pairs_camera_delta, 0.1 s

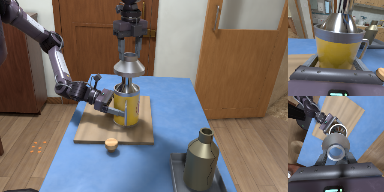R -50 -144 919, -5 89 45, 82 -22 53, 55. L -71 46 1063, 95 30 -3, -17 44 -88, 102. Base. Camera 613, 5 -89 -46

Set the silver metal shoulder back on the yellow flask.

R: position x=-8 y=-5 z=+35 rotation rx=+0.7 ry=-5.7 rz=-3.1 grip=-10 | L: position x=+0 y=-1 z=+1 rotation rx=+0.0 ry=-0.1 rz=+0.1 grip=-10 | base forward=+0 left=+0 turn_left=+0.0
